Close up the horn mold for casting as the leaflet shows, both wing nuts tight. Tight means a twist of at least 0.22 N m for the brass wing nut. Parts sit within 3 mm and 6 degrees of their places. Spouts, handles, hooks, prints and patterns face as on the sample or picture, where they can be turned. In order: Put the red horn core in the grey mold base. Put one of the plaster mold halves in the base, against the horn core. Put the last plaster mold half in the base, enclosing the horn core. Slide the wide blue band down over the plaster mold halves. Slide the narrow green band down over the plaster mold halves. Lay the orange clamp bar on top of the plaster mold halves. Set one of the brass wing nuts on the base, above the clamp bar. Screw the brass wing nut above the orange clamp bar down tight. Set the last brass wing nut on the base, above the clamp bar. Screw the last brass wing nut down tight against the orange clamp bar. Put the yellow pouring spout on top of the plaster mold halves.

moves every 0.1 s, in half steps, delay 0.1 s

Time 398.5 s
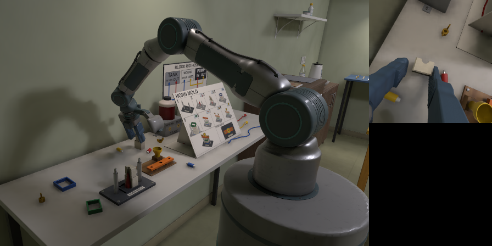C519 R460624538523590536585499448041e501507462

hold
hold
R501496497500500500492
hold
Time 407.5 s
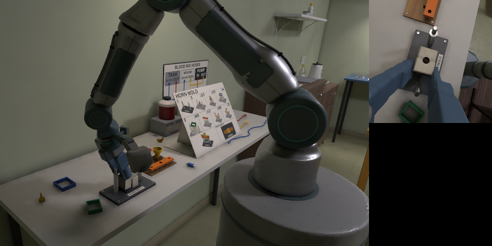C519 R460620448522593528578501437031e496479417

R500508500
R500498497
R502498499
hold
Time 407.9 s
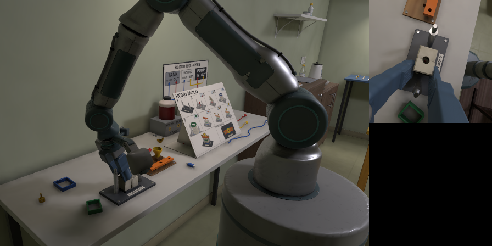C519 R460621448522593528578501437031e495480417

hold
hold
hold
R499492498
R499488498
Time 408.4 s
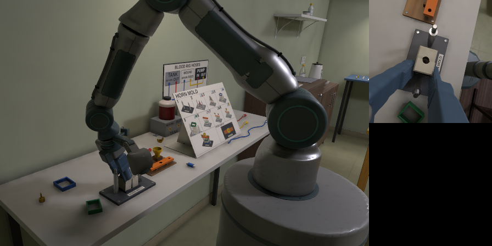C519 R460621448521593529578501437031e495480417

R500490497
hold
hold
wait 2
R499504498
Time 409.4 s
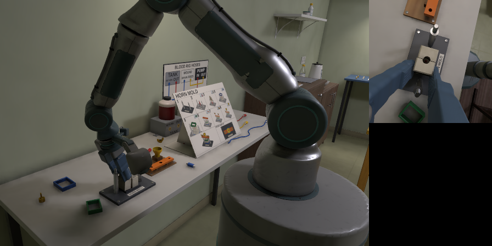C519 R460621448522593529578501437031e495480417

R500498497
hold
R502498499
hold
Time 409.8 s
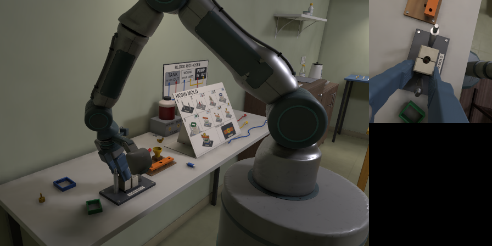C519 R459621448521593529578501437031e495480417

hold
hold
R500492497
R500488497
R500490497
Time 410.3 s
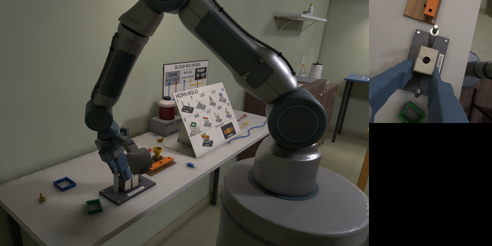C519 R460621448521593529578501437031e496480417

hold
hold
hold
R502502499
R502506499500498497500
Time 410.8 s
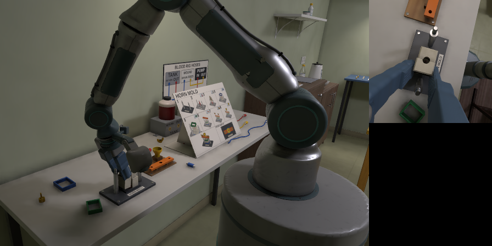C519 R460619448521593529578501437031e496479416

R502508499
R500508497500500500500
R500508497
R500498497500500500500
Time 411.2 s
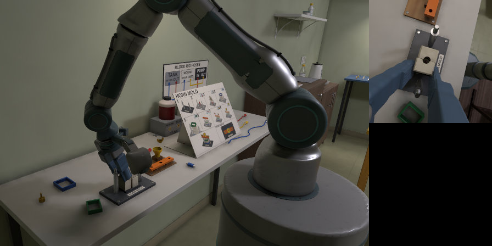C519 R460621448522593529578500438031e495480417

hold
hold
hold
hold
hold
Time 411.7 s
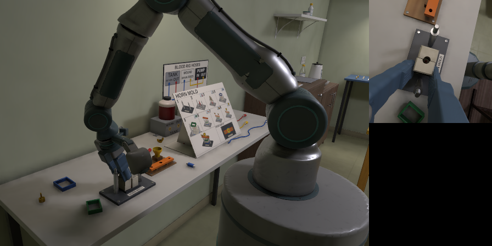C519 R460621448522593529578500438031e495480417

R502492499
R502488499
R500490497
hold
hold
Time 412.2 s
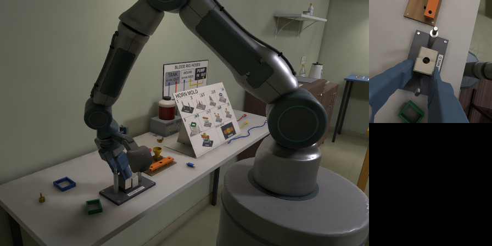C519 R460619448522593529578500438031e496479416

hold
R502498499
R503500500508500497500
R504504502513500490500
R502508499
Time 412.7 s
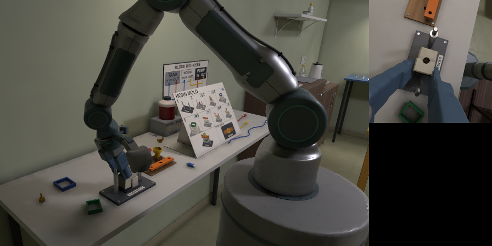C519 R460619449523592530578501438031e495480416

R500510497
R502508499
R502508499
R502508499
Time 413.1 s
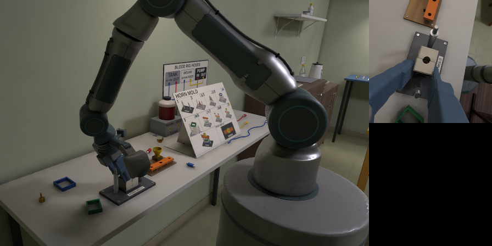C519 R460621449527590534578500438031e493482415

R500508497
R500498497
hold
hold
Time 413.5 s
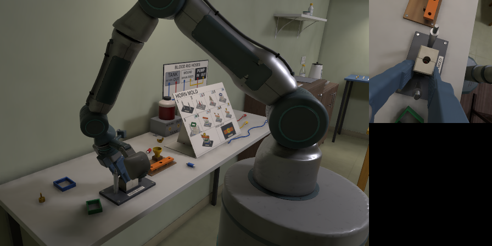C519 R460622449526590534578500438031e492483415

hold
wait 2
R503498498502500499510
hold
R503498495
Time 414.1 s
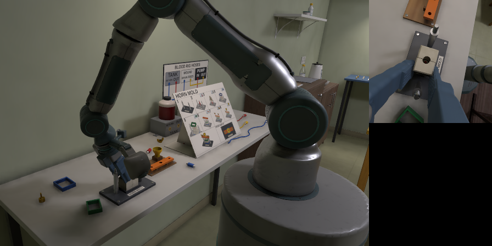C519 R460622449527590534578500438031e492483415

hold
R503498498
R502498499
hold
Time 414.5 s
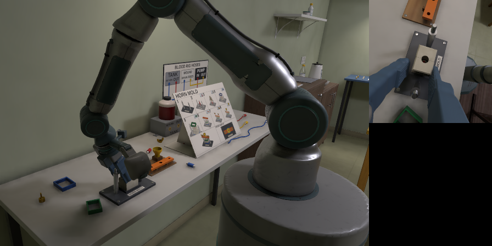C519 R461622448527590534578500438041e492483415

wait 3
R500488497
R501474494
R500452490
R494434489500502503500
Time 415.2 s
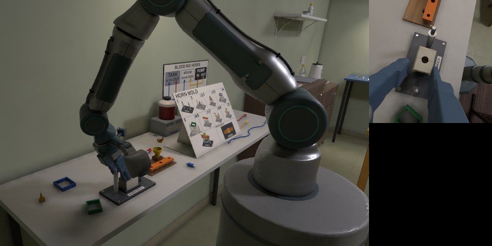C519 R461619448527590534578500438041e494481414

R473426491502514509500
R448432493504530515504
R425462499503546519500
R415494502500558523507
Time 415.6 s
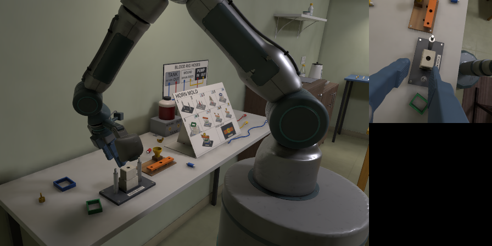C519 R455605446525591532571506430041e500474412

R417514506498562524500
R423518505498560525503
R427518504497560523500
R428518504494560523503
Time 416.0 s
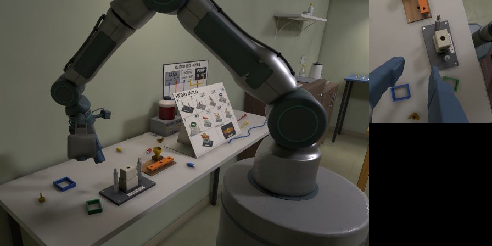C519 R437606448521595521532514406051e494481416

R427520505492560523500
R427520505491558521503
R426522504490558520500
R424528505490558521504
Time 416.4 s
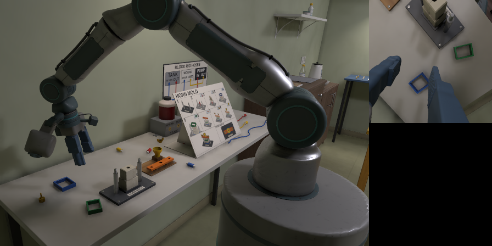C519 R423609449514599510491511401057e488491422

R423536506490556521500
R426546506489552517500
R445554505491540513500
R466558503493526512500
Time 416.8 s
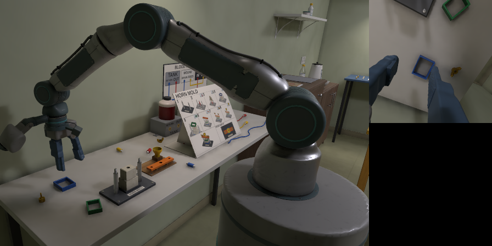C519 R405617450501600497446498416061e482503426

R484546499498514507500
R499532498500504503500
R502514499
hold
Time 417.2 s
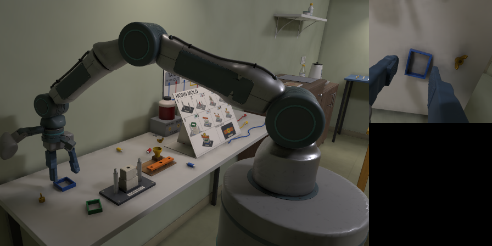C519 R400627451496600494436493424061e479512428

hold
hold
hold
R502504496
R502512496
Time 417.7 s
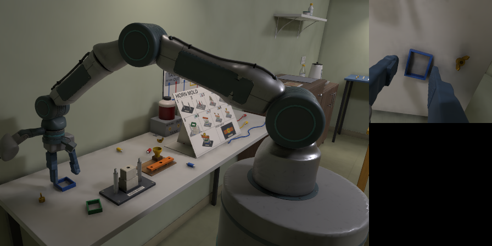C519 R400628451496600494436493423061e479512429

R503522497
R503526500
R503524500
R503516500
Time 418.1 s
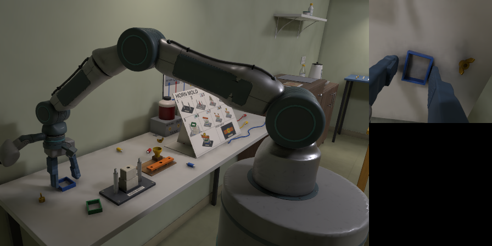C519 R400632451496600494436493423061e478515429

hold
hold
R504498499500500500478
hold
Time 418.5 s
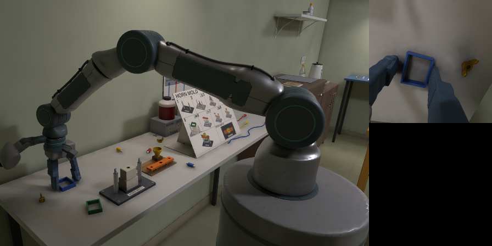C519 R400635451496600494436493423061e478516429

R502498499
hold
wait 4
R504498499
hold
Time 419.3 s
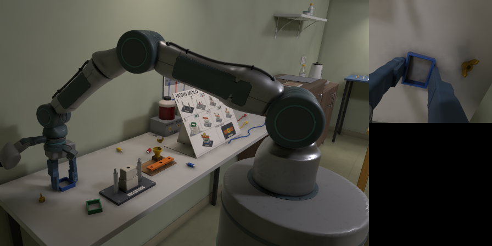C519 R400635451496600494436493423048e478516429

hold
hold
R502488499
R504474499500498500500
R517458498501488502500
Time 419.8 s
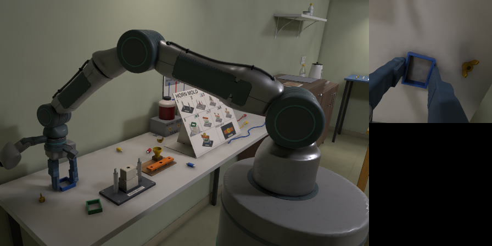C519 R400634451496600494436493423048e478515429

R533448498501474502500
R554440497502460499500
R573440499503448498500
R585448499502440496500
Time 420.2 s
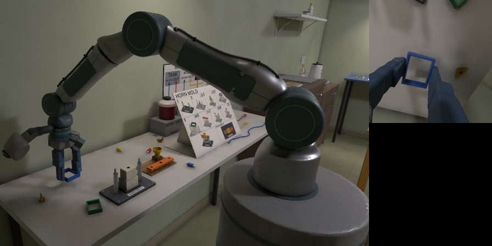C519 R407624451496600495451493413048e483503428

R589458497501436497500
R587464498501434496500
R585466499501434496500
R584466498500434496500
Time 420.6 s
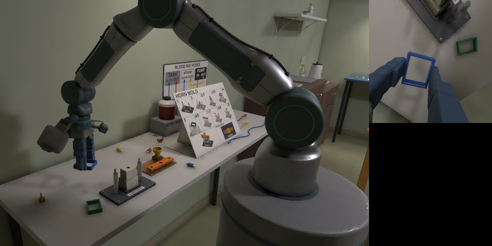C519 R425614451499600496496496400048e493487428

R584468498500434496500
R588468497499436496500
R592468497497438497500
R597474497497440496500
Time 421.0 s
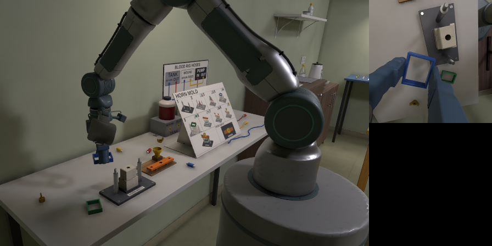C519 R443608451503600496544496410048e503475427

R595486498498446496500
R574512497498460496500
R548534496500476497500
R523538498500488497500
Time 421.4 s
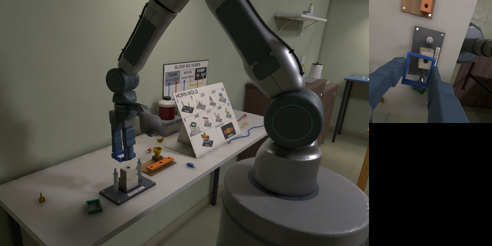C519 R462605451505600496575493434048e513467426

R509526498
R500512497
hold
hold
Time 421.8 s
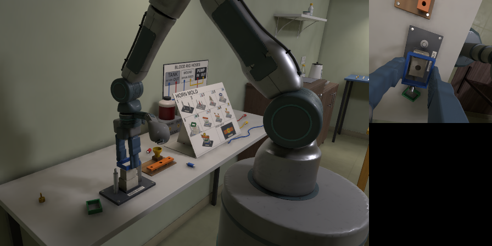C519 R465611451507600496578492438048e511469428

hold
hold
hold
R497500497
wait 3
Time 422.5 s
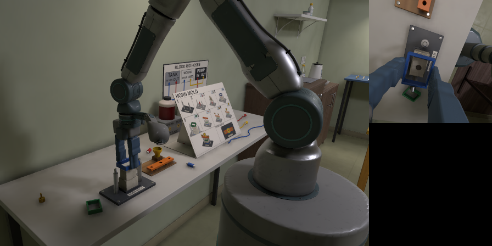C519 R465612451507600496578492438048e510469428

R500500497501500502500
R499506498
R499508498
R499510498503500500500
R500508497
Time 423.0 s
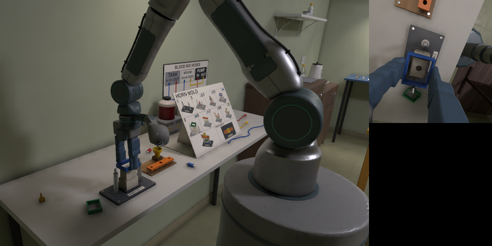C519 R465613451506600496578493438048e510470428

R500508497
R500510497
R500510497
R500510497
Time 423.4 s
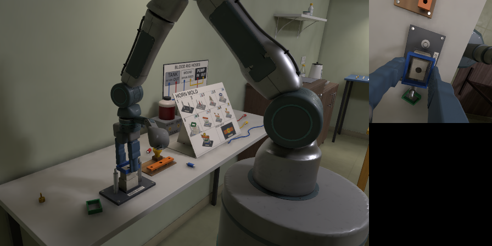C519 R465615451506600498578494438048e508471429

R500510497
R500510497
R499508498
R499508498
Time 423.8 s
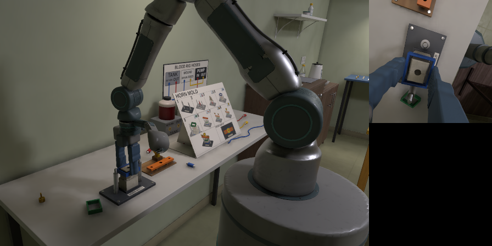C519 R465618451506600498578494438048e507473429

R500510497
R500510497
R500510497
R500510497
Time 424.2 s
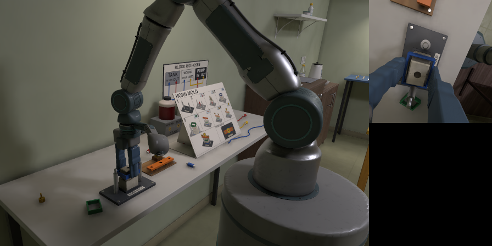C519 R465620451506600498578494438048e506474430

R500508497
R500508497
R500510497
R500510497
